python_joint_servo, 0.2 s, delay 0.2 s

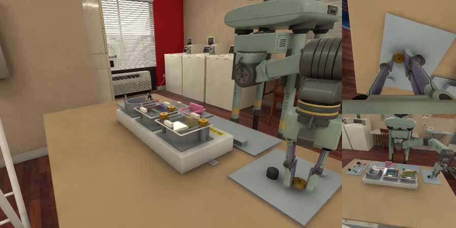R joints -84 107 93 81 73 90 -7, 654 394 29, 0 0 -100, 18 -98 0, 24. Torso joints 589. Base. Camera 1073 500 309, -56 -75 -34, -79 61 -3
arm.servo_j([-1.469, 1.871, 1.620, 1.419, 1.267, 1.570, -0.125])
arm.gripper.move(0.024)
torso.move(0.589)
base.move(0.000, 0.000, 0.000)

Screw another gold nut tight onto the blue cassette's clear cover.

arm.servo_j([-1.444, 1.950, 1.544, 1.475, 1.195, 1.629, -0.459])
arm.gripper.move(0.015)
